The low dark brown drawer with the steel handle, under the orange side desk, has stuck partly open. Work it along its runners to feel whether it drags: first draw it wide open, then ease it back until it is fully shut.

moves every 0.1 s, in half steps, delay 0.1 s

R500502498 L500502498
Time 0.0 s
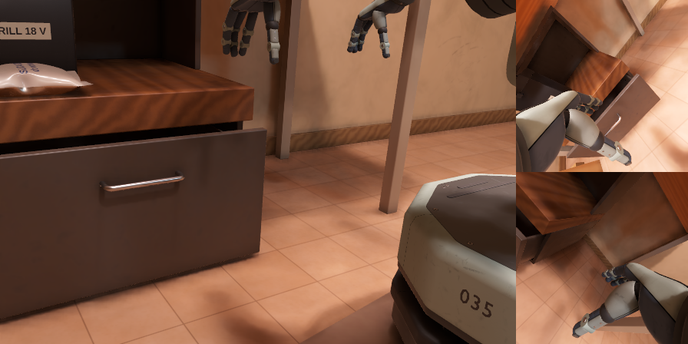C519 R559522509500600500447501585081t513490603i518589604m503590605r489590602e626436497 L502519441501600499552499415081t513510603i518411604m503411605r489410602e551418420

L487514499501500504500t500497501i500503501m500504500r500504500e483510515
R500502498 L468532498505498511500t500493501i500507501m500507500r500507500e455526532
L448552497509496520500t500490501i500510501m500510500r500510500e423546538
L433566497511496526500t500489500i500511500m500511500r500511500e399558516
L425576497511496528500t500489500i500510500m500511500r500511500e389566487
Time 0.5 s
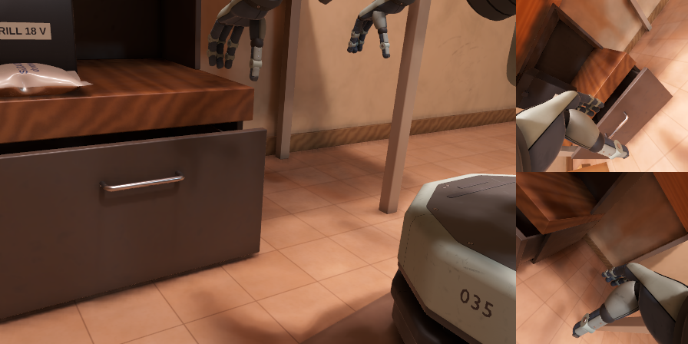C519 R559522509500600499447501585081t513490603i518589604m503590605r489590602e626436497 L494527441491600503554508416070t513502605i518420606m503419605r490418602e542423425

L423580497512496530500t500489500i500510500m500511500r500511500e389576460
L425580499514496531500t500494500i500503500m500502500r500506500e397584446
L426580501514496531500t501482498i500510499m500505499r500505500e405598444
L429580504512494530500t500498500i500501500m500502500r500501500e419604449
L435578504511494528500t500496500i500503500r500502500e432610453
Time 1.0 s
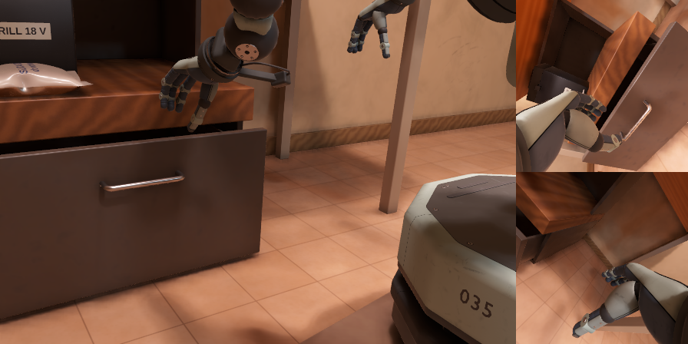C519 R559522509500600500447501585081t513490603i518589604m503590605r489590602e626436497 L473547441464592513551531420041t513485604i518433605m503430605r490431602e515444415

L445570504510496524500t499505500i500499500m500502500
L457558503509498520500
R500500498 L476534504505498513500t500503500m500501500
L492516502
hold
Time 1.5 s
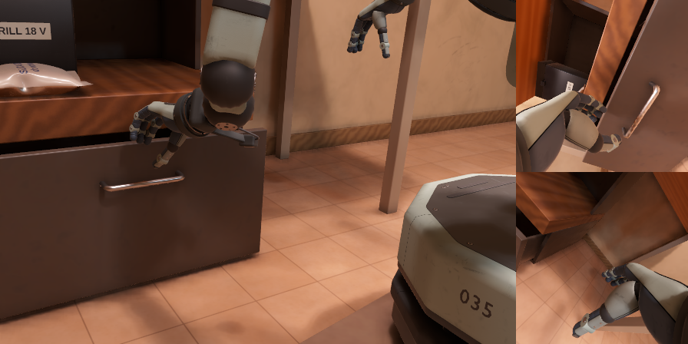C519 R559522508500600499447501585081t513490603i518589604m503590605r489590602e626436497 L461561442448584518547545424043t512488604i518433605m504432605r490432602e503468405

L500502500
hold
hold
hold
hold
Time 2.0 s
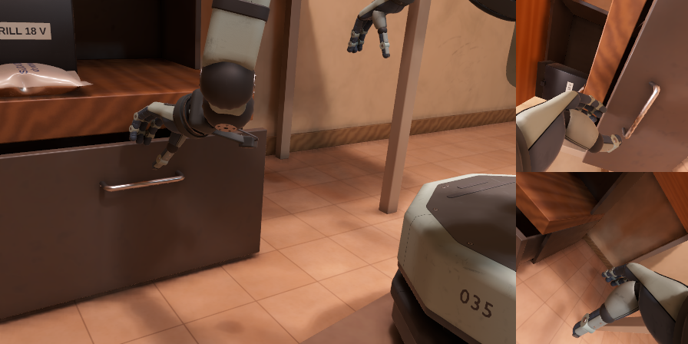C519 R559522508500600499447501585081t513490603i518589604m503590605r489590602e626436497 L461561442448584518547545424044t513489604i518433605m504432605r490432602e502469405

L502502500
hold
hold
L498506500
L492524510t500496500i500504500m500504500r500504500
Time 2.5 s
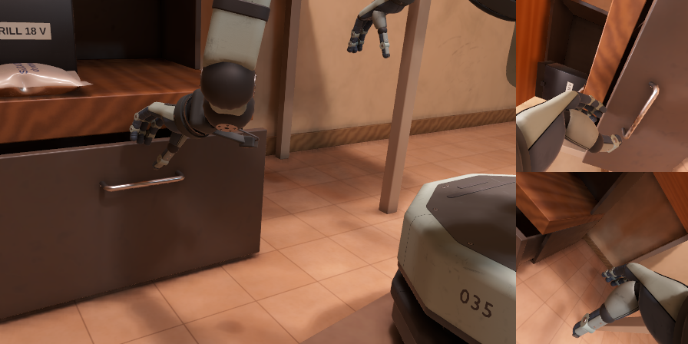C519 R559522508500600499447501585081t513490603i518589604m503590605r489590602e626436497 L461561443448584518547545424044t513489604i518433605m504432605r490432602e502469405

L487546522t500495500i500505500m500505500r500505500
L484560527t500495500i500505500m500505500r500505500
L482564527t500496500i500505500m500505500r500505500
L486558524t500496500i500505500m500505500r500505500
L488548519t500496500i500505500m500505500r500505500
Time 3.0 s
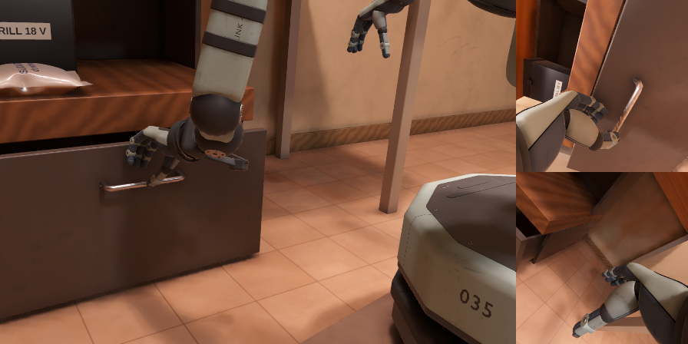C519 R559522508500600499447501585081t513490603i518589604m503590605r489590602e626436497 L458573448448584518547545424032t513484604i518439605m504439605r490438602e501479408

L491534515t500496500i500505500m500505500r500505500
L495524512t500496500i500505500m500505500r500505500
L496518507t500496500i500505500m500505500r500505500
L497514505t500496500i500505500m500505500r500505500
L497510505t500496500i500505500m500505500r500505500
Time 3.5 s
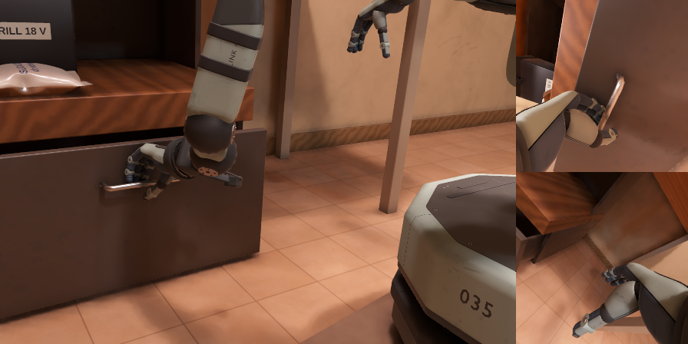C519 R559522508500600500447501585081t513490603i518589604m503590605r489590602e626436497 L456581452448584518547545425019t513478604i518447605m504447605r490446602e501487412

L497508505t500496500i500505500m500505500r500505500
L499508502t500495500i500505500m500504500r500505500
Lt500495500i500505500m500504500r500506500
Lt500495500i500505500m500504500r500506500
Lt499495500i500505500m500505500r500504500
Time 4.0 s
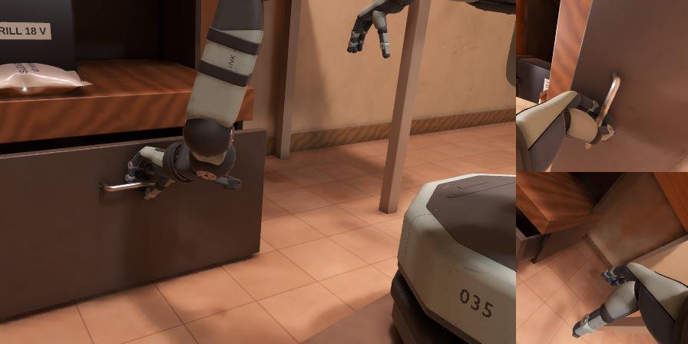C519 R559522509500600499447501585081t513490603i518589604m503590605r489590602e626436497 L455582452448584518547545424005t513472605i518454606m503454605r489453603e501489412

Lt499495500r500500499
L500502498t500495500
Lt500495500
L504502493t501492497i499508497m500502499r500502499
L509504485498500499500t502481491i499514494m500505497
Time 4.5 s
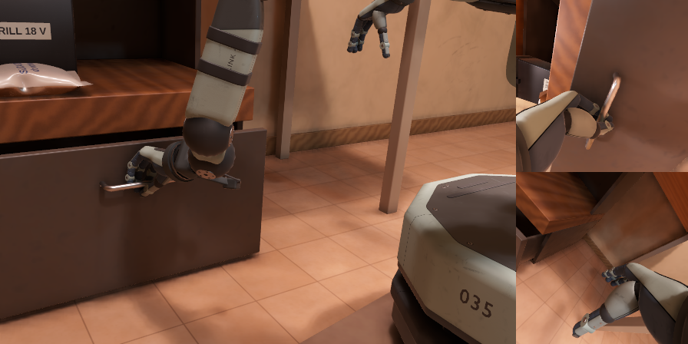C519 R559522508500600499447501585081t513490603i518589604m503590605r489590602e626436497 L455582453449584518547545424000t513465605i518456606m503458605r489453602e501489412

L516506473493500496500t504471482i498522489m501509495r501505498
L522506463490500492500t505471481i496522488m501509494r501506498
L529506451485500491500t504474483m500509495
L535506442483500492500t504475485i496522488r501505498
L540504432483500490500r501505498e500468475
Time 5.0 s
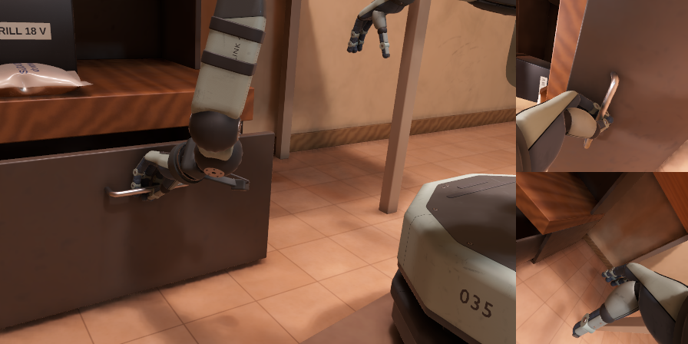C519 R559522508500600499447501585081t513490603i518589604m503590605r489590602e626436497 L460583445453588511549536421000t512459602i519458605m505460604r490455602e501485411

L542504429482500488500
L542504429485500491500t505475484i496523487
L544504429490500494500
L543504427493500496500
L543504427m499509495
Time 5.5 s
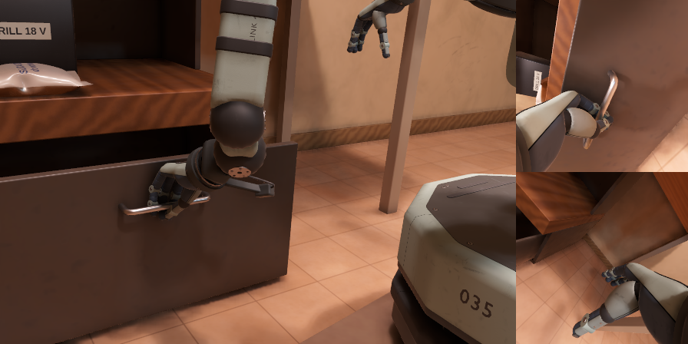C519 R559522508500600499447501585081t513490603i518589604m503590605r489590602e626436497 L471583428460592501551523417000t513459602i519458605m505461604r490457601e501480405

L542504429495500497500
L540504432495500497500
L536504439496500499500e504506450
L532504446496500499500t505476485e506504436
L527504454e509498440
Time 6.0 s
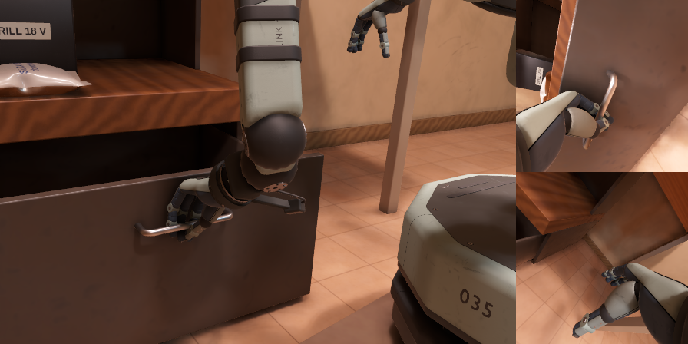C519 R559522508500600499447501585081t513490603i518589604m503590605r489590602e626436497 L481583412462592497552519417000t512459602i519459605m504461604r490457601e501482396

L523504461498500499500e509496454
L517504471
L512504481t506476485
hold
Lm500509494
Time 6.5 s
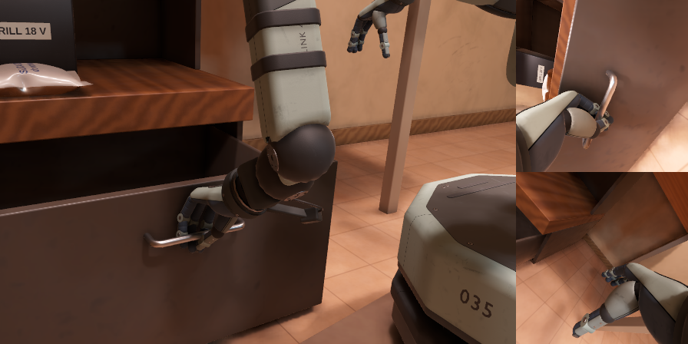C519 R559522508500600499447501585081t513490603i518589604m503590605r489590602e626436497 L485583405462592496552518417000t512459602i519459605m504461604r490457601e502483386

Lm500508495
hold
L503504495
L497504505t506476486
L488504518
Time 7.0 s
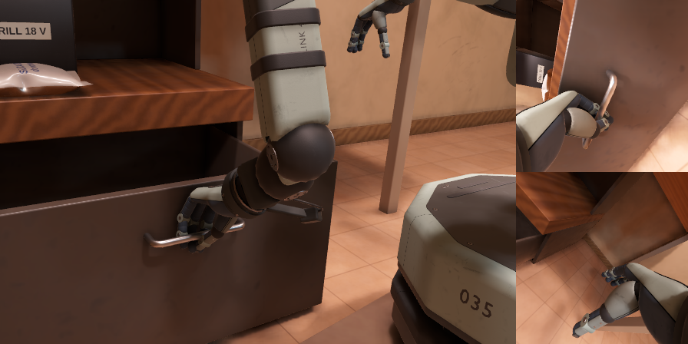C519 R559522508500600499447501585081t513490603i518589604m503590605r489590602e626436497 L485583405462593496552518417000t513459602i519459605m504461604r490457601e502483386

L476502535502500501500r500502499
L467502550505500503500t506476485
L460500562505500503500m500508494
L456500569505500503500r500501500
L451500575505500503500
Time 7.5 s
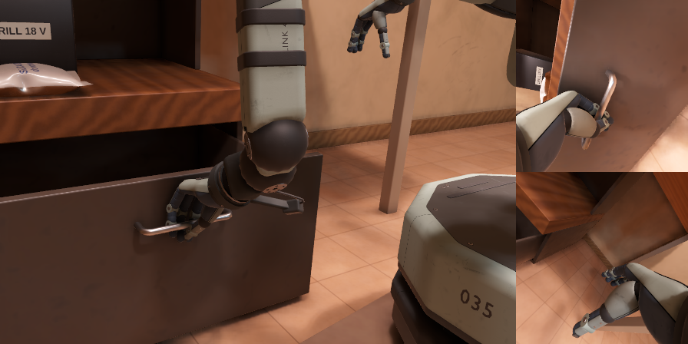C519 R559522508500600500447501585081t513490603i518589604m503590605r489590602e626436497 L478583416461592498552520417000t512459602i518461604m504462604r490459601e502481390

L451498575505500503500i497520489m501508494
L453498574505500505500r500502499
L453498574508500506500
L451498575515500509500t507475485i497521487m501508495
L452498576519500510500t508475485i497521488
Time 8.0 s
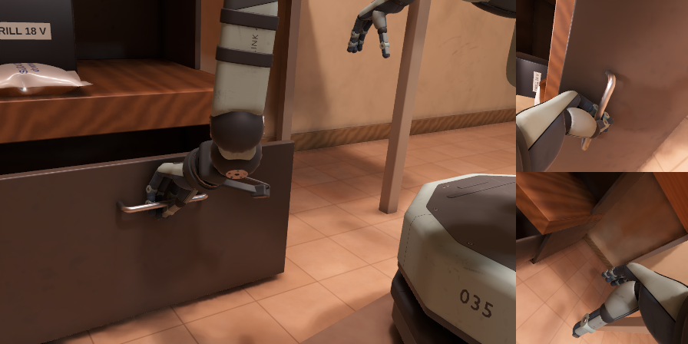C519 R559522509500600499447501585081t513490603i518589604m503590605r489590602e626436497 L467584434458590503551526418000t512459602i518461605m503463603r490461600e501481398

L452498576521500511500i497520488
L454498578522502513500
L454498578520502513500m501509494
L454496578519500512500
L457496573517500510500t505473483i497519489m501507496
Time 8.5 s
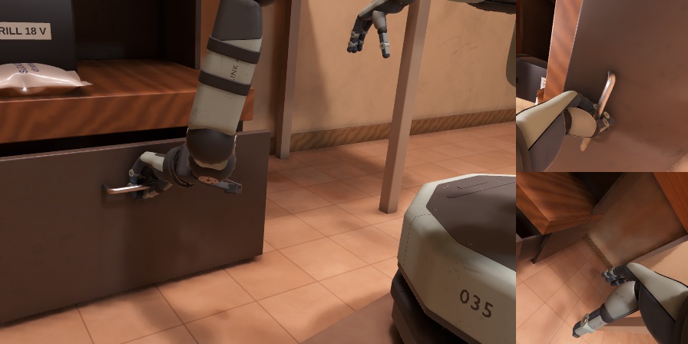C519 R558522508500600500447501585081t513490603i518589604m503590605r489590602e626436497 L455584453449584518547545424000t512459602i518462604m504463603r490461600e500491406

L459496566515500511500
L465496558513500509500
L470494553512500507500t506473483
L476496543510500506500
L480496536507500504500m502508495
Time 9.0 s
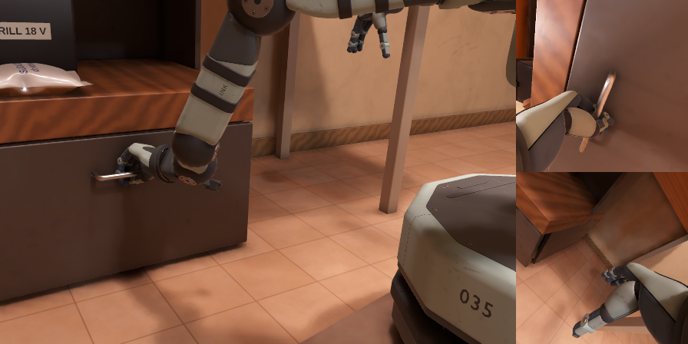C519 R559522508500600499447501585081t513490603i518589604m503590605r489590602e626436497 L446584467443577527543557430000t511458602i518462604m503463604r490461600e502499415

L484494527
L490496517
L496496509
hold
L497494505
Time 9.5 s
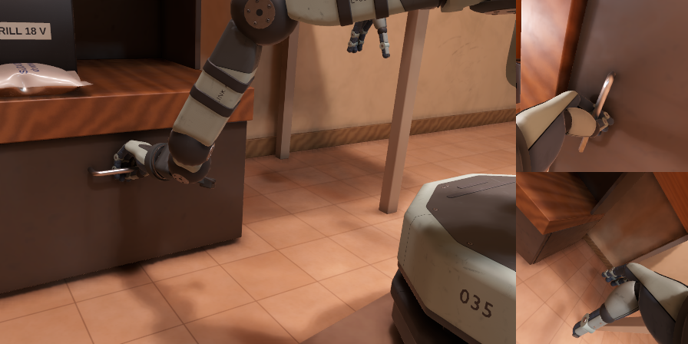C519 R558522508500600499447501585081t513490603i518589604m503590605r489590602e626436497 L443584472442576528543558431000t511457601i518461604m503462604r490461600e503503418

hold
Lt506475484
L500494502t504486492i499508496m500500498r499493502
L501492498t502510501i501489502m500485502r499486503
L501492498t501525503i500475502m500477502r500478502
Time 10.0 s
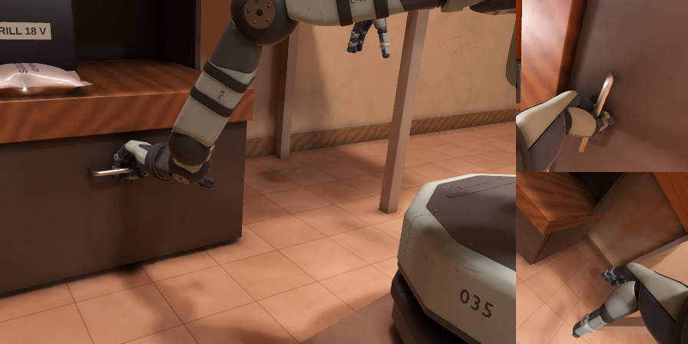C519 R558522508501600499447501585081t513490603i518589604m503590605r489590602e626436497 L443584472442576528543558431000t512457601i520462604m503461604r490458601e503503418

L503492497t501529504i498475501m500473502
L502492501t500527503i498481500m500475501e498494490
L499488504t500513500i499484499m501479500r500492500
L499484504t499505500i499485500m501478501
L500478502i498485499m501478501
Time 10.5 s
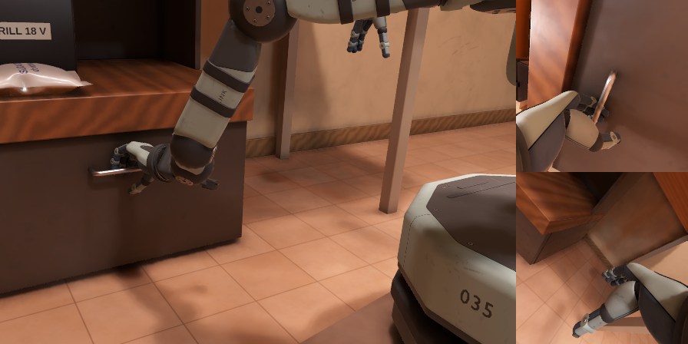C519 R558522508500600499447501585081t513490603i518589604m503590605r489590602e626436497 L445584469442576528543558431032t513487604i518441604m503444602r490436602e503502415

L505468497i499487500m501479501
L512460491i499489500m501480501
L527454477502500500500m501483502
L542454462i500499501m500489502
L554452447i501506501m500496501
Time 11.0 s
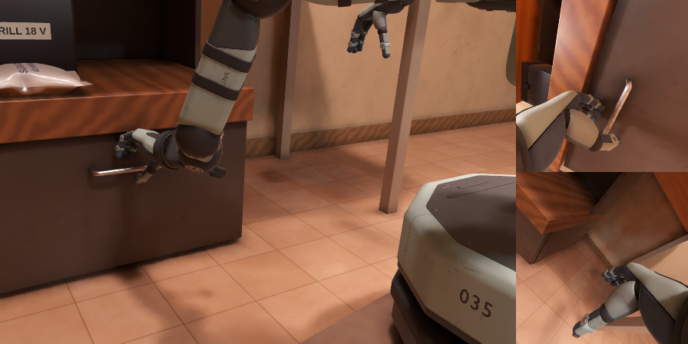C519 R559522509501600499447501585081t513490603i518589604m503590605r489590602e626436497 L449576465442576529543558431050t512487605i516427604m505423605r490434602e501494412

R502500500 L561460433i501508501m499508501
R500502498 L556472430m499513500e499476447
L545482441m499512500
R500502500 L526492466
Lm500503500
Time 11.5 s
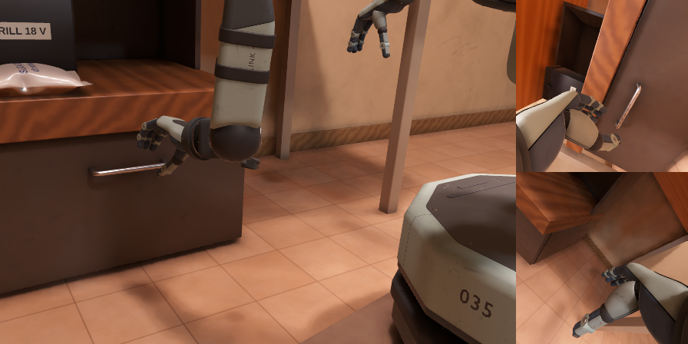C519 R558522508500600499447501585081t513490603i518589604m503590605r489590602e626435497 L463566450442576529543559431041t512487605i517434606m504432606r490434602e500486399

R500500500 L502502500
hold
hold
hold
hold
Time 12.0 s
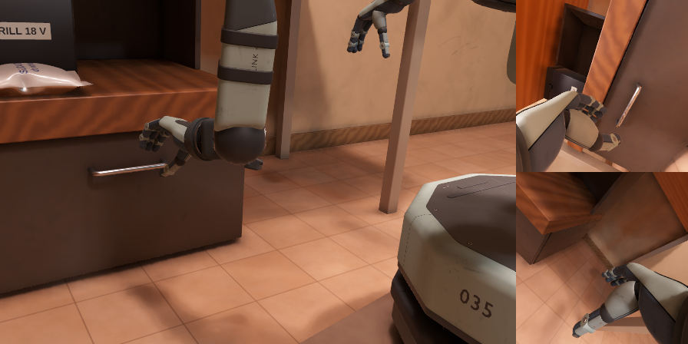C519 R559522509500600499447501585081t513490603i518589604m503590605r489590602e626435497 L463566449442576529543559431040t512487605i517434606m504434606r490434602e500486398

hold
hold
hold
hold
hold
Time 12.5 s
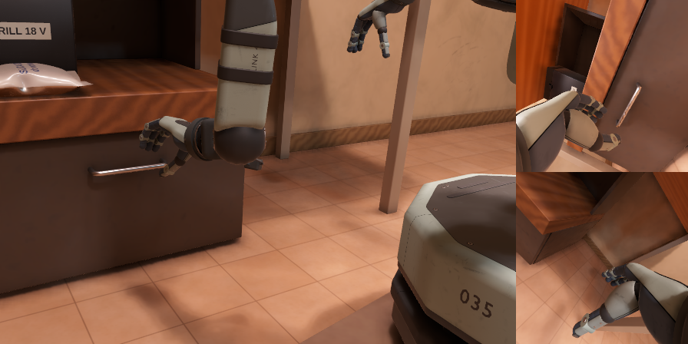C519 R559522509500600499447501585081t513490603i518589604m503590605r489590602e626435497 L463566449442576529543559431040t512487605i517434606m504434606r490434602e500486398

hold
hold
hold
hold
hold
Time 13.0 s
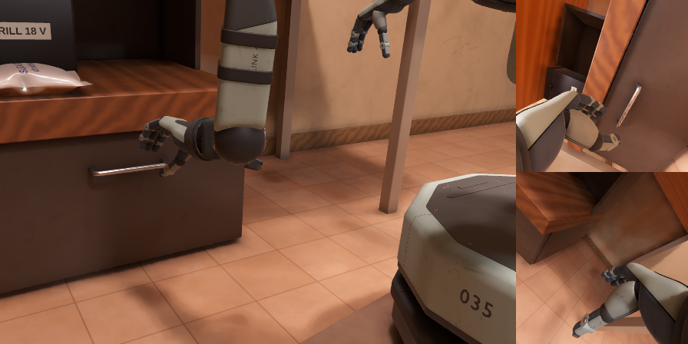C519 R559522509500600499447501585081t513490603i518589604m503590605r489590602e626435497 L463566449442576529543559431040t512487605i517434606m504434606r490434602e500486398

done
